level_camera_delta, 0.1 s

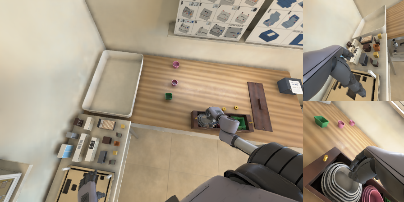R 398 859 241, -1 100 -1, -3 1 100, 6, tips 15 36 123, 21 58 125, 5 56 125, -12 42 56, -28 39 51. L -265 731 -144, -7 99 11, 51 12 -85, 96, tips 15 12 123, 26 -105 124, 5 -106 125, -16 -106 122, -40 -102 103. Base. Head -31 68. Camera 1731, 0 92 38, 100 0 0

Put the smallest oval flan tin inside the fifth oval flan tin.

R500500500500500500510t500495500i501505500m500505500r500499506l500498506 L500500500 E501500
